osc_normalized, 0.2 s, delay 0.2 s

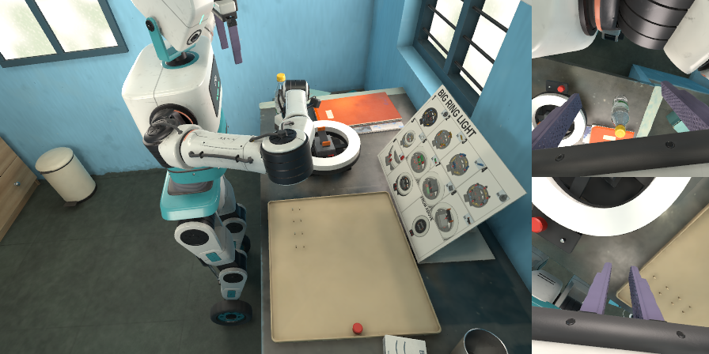R 339 -116 99, -8 -4 -100, 51 -86 0, 28. L 184 223 342, 0 0 -100, -35 94 0, 128. Base. Camera 294 -822 789, -4 70 -71, 99 -6 -11

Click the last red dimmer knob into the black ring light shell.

[0.070, -0.365, -0.039, -0.045, 0.048, 0.167, 0.56, 0.000, 0.000, 0.000, 0.000, 0.000, 0.000, -1.00, 0.000, 0.000, 0.000]
